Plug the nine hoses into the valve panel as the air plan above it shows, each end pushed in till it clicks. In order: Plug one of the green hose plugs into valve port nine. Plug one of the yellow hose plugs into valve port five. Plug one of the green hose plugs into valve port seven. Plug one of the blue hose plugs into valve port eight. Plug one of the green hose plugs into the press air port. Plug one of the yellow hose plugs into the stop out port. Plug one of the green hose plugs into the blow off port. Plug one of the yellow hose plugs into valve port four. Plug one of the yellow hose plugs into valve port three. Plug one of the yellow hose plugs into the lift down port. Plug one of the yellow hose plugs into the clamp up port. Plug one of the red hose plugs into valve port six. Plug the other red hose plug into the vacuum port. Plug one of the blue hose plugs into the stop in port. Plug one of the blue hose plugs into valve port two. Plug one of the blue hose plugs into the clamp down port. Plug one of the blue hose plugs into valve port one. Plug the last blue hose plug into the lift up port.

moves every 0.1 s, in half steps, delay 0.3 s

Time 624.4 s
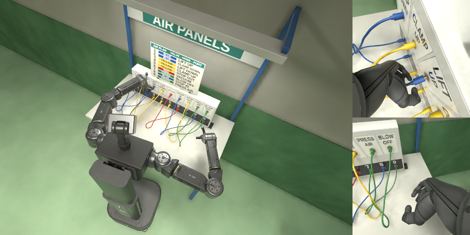C554 R571795417444578528580542542014t514521591i514558591m506537563r492534556l483533550e575756318 L479806534580558513559425469010t515478591i515447592m505463555r491465549l482466544e409765462

Lt500498500i500499500
Lt500497500
Lt500496500
Lt500496500
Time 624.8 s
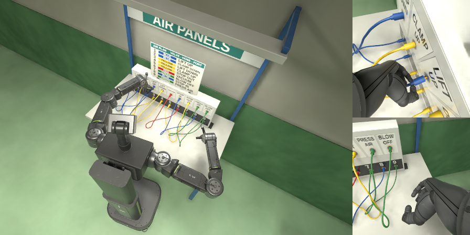C554 R571795417444578528580542542014t514521591i514558591m506537563r492534556l483533550e575756318 L479806534580558513559425469002t514472590i515451592m505464562r492466555l482467550e409765462

Lt501498498i501504498
Lt502492495i502510495m500500498r500500498l500500498
Lt502487491i503514491m500500497
L498498499t503484490i503515490r500500497l501500498
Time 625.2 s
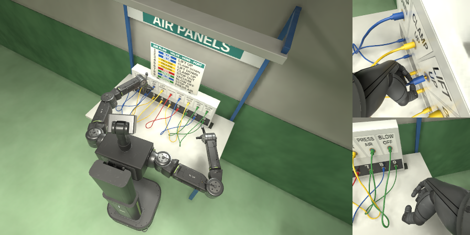C554 R571795416444578528580542542014t514521591i514558591m506537563r492534556l483533550e575756318 L479806534580558513559425469000t514469591i515450592m505463562r492466555l482467550e409765462

L499498502t503483489m500500497l501500498
L502498505t503482489i503514492r500500498
L504498509m500500497r500500498l500500498
L506498515i503514492r499500498l500500498
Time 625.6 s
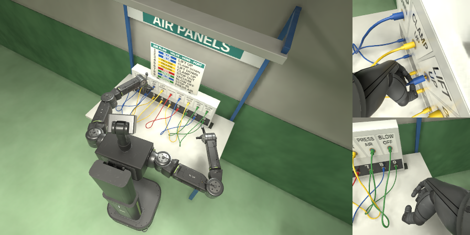C554 R571795416444578528580542542014t514521591i514558591m506537563r492534556l483533550e575756318 L479806534580558513559425469000t514469590i516453590m505463559r492466553l482467548e409765462

L506500517t504482488i503515491m500500497r499500498
L510500519
Lm500500498r500499498l500499498
hold
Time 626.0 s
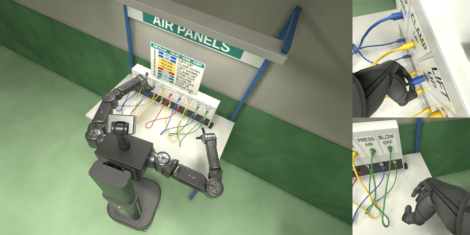C554 R570795416444578528580542542014t514521591i514558591m506537563r492534556l483533550e575756318 L479806535580558513559425469000t513469591i516453590m505463556r492466551l483467546e412765462

hold
Lm500499499r500499499l500499499
hold
hold
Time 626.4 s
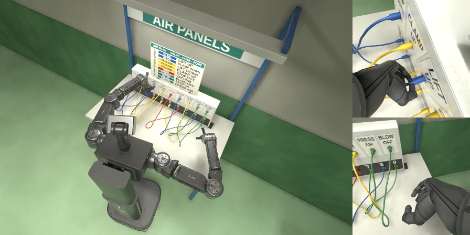C554 R570795416444578528580542542014t514521591i514558591m506537563r492534556l483533550e575756318 L480806536580558513559425469000t513469590i516454589m505463554r492466549l482466544e415765462

L498496503t503484490i502512494
L492494498t502494495i501504498m500501504r500501503l500500501
L488492498t501506499i499493501m500501507l501501505
L483488497t501510501i498489502m500499507r500501506l501502506
L474482497503500499500t501511502i498488503m500500505r500501506l500501505
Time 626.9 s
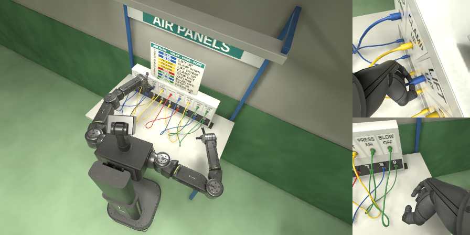C554 R570795416444578528580542542014t514521591i514558591m506537563r492534556l483533550e575756318 L480806536580558513559426469000t514469591i516453589m505462553r492465548l482465543e415765462

L465478489t500507501m500500503r500500504l500501503
L456478473t500502499i500498500r500500502
L447480452e409494495
L441484430i500501500e393492490
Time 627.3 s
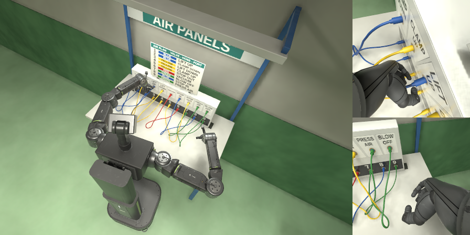C554 R571795417444578528580542542014t514521591i514558591m506537563r492534556l483533550e575756318 L477805536580558514559426469014t514479591i514442592m505463561r492466555l482467549e410764462

L433482414500504500500
L432476409498508499500
L432464409498514499500e395478471
Re503498504 L433452414498520499500e405466465
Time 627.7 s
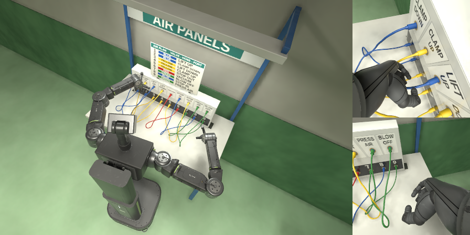C554 R571795417444578528580542542014t514521591i514558591m506537563r492534556l483533550e575756318 L469801528580558515559426468014t514479590i514442592m505463562r492466556l482468550e395763462

Re501496503 L433444419497526501500e411456462
L432438421497528501500e420456459
L433438423497528501500e423458454
L435438424498528499500e429458451
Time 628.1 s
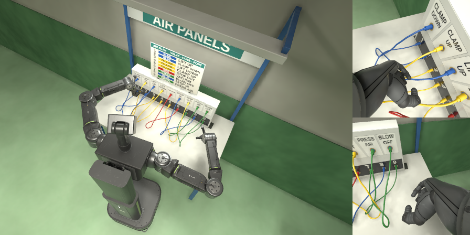C554 R571795417444578528580542542014t514521591i514558591m506537563r492534556l483533550e575757318 L458795513581557509556426463014t514479590i514442592m505463562r492466556l482468550e377760457

Re501502503 L441442430498526499500e440466455
L453454444498522499500e454468460
L467466461499516502500e469480473
L480482478
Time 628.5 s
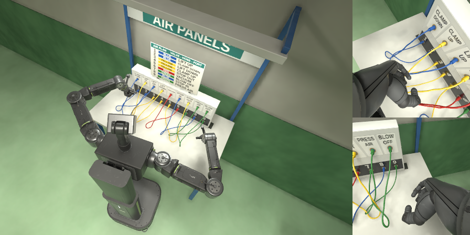C554 R570795416444578528580542542014t514521591i514558591m506537563r492534556l483533550e575757318 L447785500582558496550426455014t514479590i514442592m505463562r492466556l482468550e363753449

hold
L496498495498502499500
L498498499
hold
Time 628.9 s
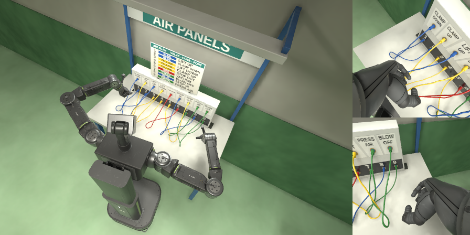C554 R570795417444578528580542542014t514521591i514558591m506537563r492534556l483533550e575756318 L442779493581558490547426451014t514479590i514442592m505463562r492466556l482468550e356749443

hold
hold
hold
hold
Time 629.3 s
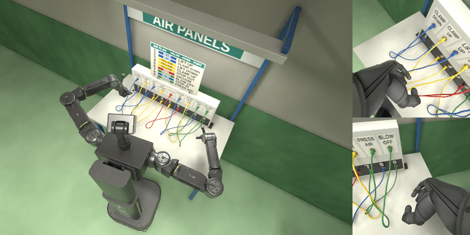C554 R571795417444578528580542542014t514521591i514558591m506537563r492534556l483533550e575756318 L441779493581558489546426452014t514479590i514442592m505463562r492466556l482468550e356749443

hold
hold
hold
hold
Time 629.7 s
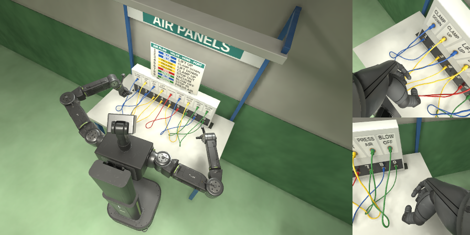C554 R571795417444578528580542542014t514521591i514558591m506537563r492534556l483533550e575756318 L441779493581558489546426452014t514479590i514442592m505463562r492466556l482468550e356749443

hold
hold
hold
hold
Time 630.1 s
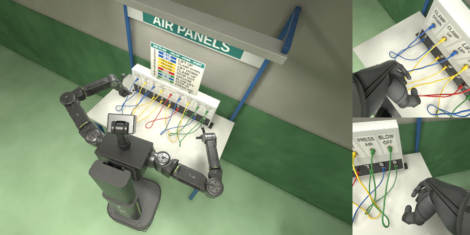C554 R570795417444578528580542542014t514521591i514558591m506537563r492534556l483533550e575756318 L441779493581558489546426452014t514479590i514442592m505463562r492466556l482468550e356749443

done
